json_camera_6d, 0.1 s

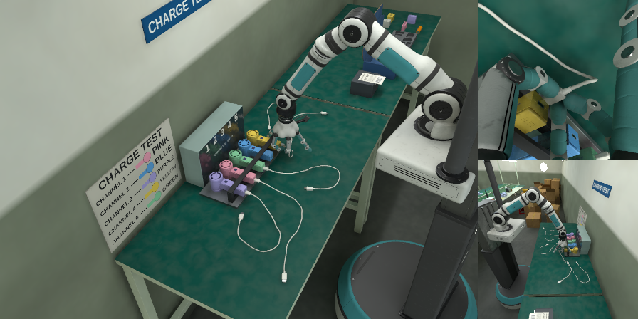R 195 -47 1842, 5 75 66, -47 60 -65, 11, tips 0 -13 132, 97 -32 142, 8 12 132, -8 12 132, -93 -30 144. Base. Camera 1218, -7 -76 -65
{"arm": {"position": [0.195, -0.047, 1.842], "rotation": [0.882, 0.279, -0.381, -0.469, 0.601, -0.647], "gripper": 0.011, "thumb": [0.000, -0.013, 0.132], "index": [0.097, -0.032, 0.142], "middle": [0.008, 0.012, 0.132], "ring": [-0.008, 0.012, 0.132], "little": [-0.093, -0.030, 0.144]}, "base": [0.000, 0.000, 0.000]}

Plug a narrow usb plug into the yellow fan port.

{"arm": {"position": [0.197, -0.045, 1.841], "rotation": [0.879, 0.275, -0.388, -0.473, 0.598, -0.647], "gripper": 0.000, "thumb": [0.000, -0.006, 0.128], "index": [0.099, -0.033, 0.140], "middle": [0.005, 0.006, 0.128], "ring": [-0.006, 0.005, 0.127], "little": [-0.089, -0.029, 0.146]}, "base": [0.000, 0.000, 0.000]}
